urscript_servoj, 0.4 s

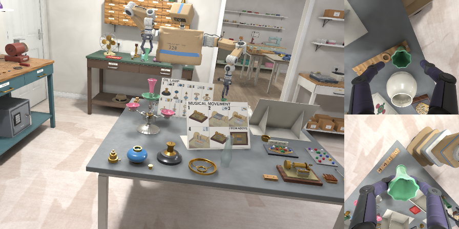R joints 149 38 -121 125 -73 41 40, 303 -276 433, 0 -1 -100, -64 77 0, 23, tips 0 -19 145, 0 21 146. L joints 90 59 -115 98 -65 -3 101, 349 420 145, -1 0 -100, -89 46 0, 78, tips 0 49 146, 0 -45 147. Torso joints 587. Base. Camera 2530 -67 766, -93 2 -36, -1 99 10
servoj([2.5961, 0.6697, -2.1157, 2.1732, -1.2697, 0.7103, 0.7029]) # right
rq_move(208) # right
set_thumb([0.000, -0.019, 0.145]) # right
set_index([0.000, 0.021, 0.146]) # right
servoj([1.5753, 1.0269, -2.0080, 1.7086, -1.1366, -0.0577, 1.7570]) # left
rq_move(98) # left
set_thumb([0.000, 0.049, 0.146]) # left
set_index([0.000, -0.045, 0.147]) # left
set_torso([0.587])
set_base([0.000, 0.000, 0.0000])

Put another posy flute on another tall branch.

servoj([2.5960, 0.6689, -2.1160, 2.1714, -1.2701, 0.7109, 0.7017]) # right
rq_move(238) # right
set_thumb([0.000, -0.004, 0.139]) # right
set_index([0.000, -0.003, 0.137]) # right
servoj([1.5396, 1.0120, -2.0119, 1.6786, -1.1027, -0.0664, 1.7422]) # left
rq_move(102) # left
set_thumb([0.000, 0.046, 0.146]) # left
set_index([0.000, -0.046, 0.147]) # left
set_base([0.000, 0.000, 0.0002])
